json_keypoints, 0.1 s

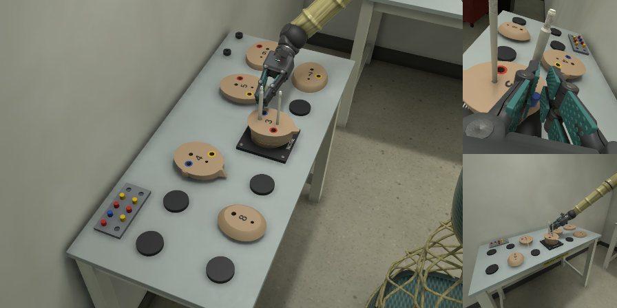R 754 -198 935, 16 92 -37, 99 -17 1, 12. Base. Camera 483 945 1932, 21 -65 -73, -95 -31 0
{"arm": {"points": [735.7, -307.7, 979.2, 738.5, -195.0, 934.9, 770.5, -200.4, 935.1]}, "base": [0.0, 0.0, 0.000]}

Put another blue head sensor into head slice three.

{"arm": {"points": [726.6, -299.9, 975.2, 734.7, -188.4, 930.6, 754.5, -191.6, 930.6]}, "base": [-0.1, 0.0, -0.001]}
